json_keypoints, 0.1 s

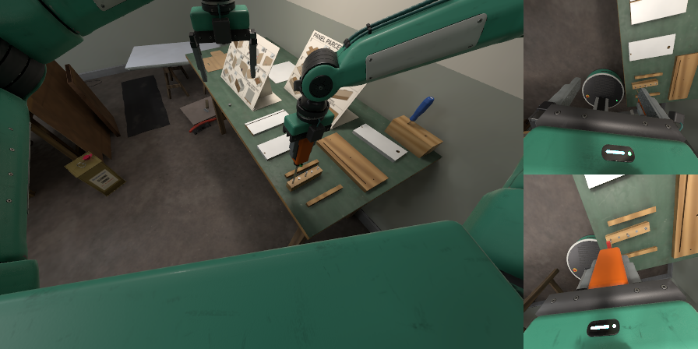R 445 -176 205, 0 -1 -100, 24 -97 0, 42. L 590 -1 363, 0 0 -100, 0 -100 0, 110. Base. Head -9 55. Camera 126 -12 581, 56 -9 -83, -15 -99 0
{"right": {"points": [445.6, -174.8, 325.2, 437.7, -145.5, 205.0, 452.3, -205.6, 205.3]}, "left": {"points": [589.9, -0.9, 482.7, 589.7, -65.7, 362.6, 589.6, 64.3, 362.9]}, "base": [0.0, 0.0, 0.000], "head": [-0.155, 0.967]}

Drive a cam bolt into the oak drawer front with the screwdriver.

{"right": {"points": [445.5, -175.1, 324.2, 438.8, -150.4, 204.1, 451.1, -201.2, 204.4]}, "left": {"points": [589.8, -1.2, 482.8, 589.6, -66.0, 362.7, 589.5, 64.0, 362.9]}, "base": [0.0, -0.1, 0.000]}
